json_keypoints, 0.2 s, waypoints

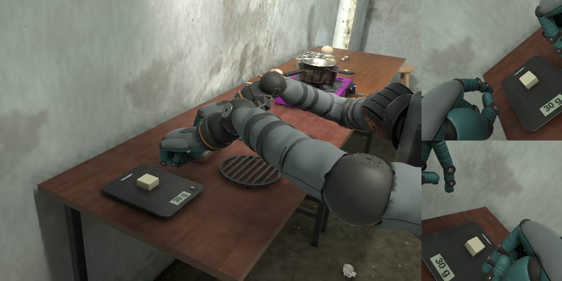R 378 -426 143, 28 -2 -96, 91 -30 27, 0, tips 21 44 80, 18 48 125, 6 44 74, -10 40 66, -22 39 60. L 458 -281 157, 12 -17 -98, -63 75 -21, 0, tips 33 -78 95, 29 -110 121, 5 -40 64, -10 -38 59, -22 -38 55. Camera 580 417 563, -23 -88 -42, -97 23 4
{"right": {"points": [344.9, -423.1, 258.1, 369.0, -422.6, 140.1, 387.3, -428.6, 145.5], "thumb": [20.8, 44.2, 80.3], "index": [17.6, 48.2, 124.6], "middle": [6.1, 43.7, 74.3], "ring": [-10.2, 40.2, 65.8], "little": [-21.9, 38.7, 59.8]}, "left": {"points": [444.3, -260.7, 274.4, 452.1, -273.9, 155.0, 464.7, -288.9, 159.1], "thumb": [32.8, -77.7, 94.6], "index": [28.8, -110.0, 121.2], "middle": [5.3, -40.1, 63.9], "ring": [-9.9, -37.7, 58.7], "little": [-22.1, -37.6, 54.6]}}

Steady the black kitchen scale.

{"right": {"points": [351.1, -426.8, 242.6, 380.0, -427.2, 125.7, 397.7, -434.2, 131.8], "thumb": [21.1, 44.0, 80.5], "index": [17.6, 48.3, 124.6], "middle": [6.0, 43.7, 74.8], "ring": [-10.2, 40.2, 65.7], "little": [-21.8, 38.7, 59.7]}, "left": {"points": [441.8, -267.1, 233.7, 452.0, -284.0, 114.9, 462.5, -300.3, 119.8], "thumb": [32.8, -77.9, 95.1], "index": [28.7, -110.0, 121.3], "middle": [5.2, -39.8, 64.1], "ring": [-9.6, -38.0, 59.0], "little": [-21.5, -37.6, 54.7]}}
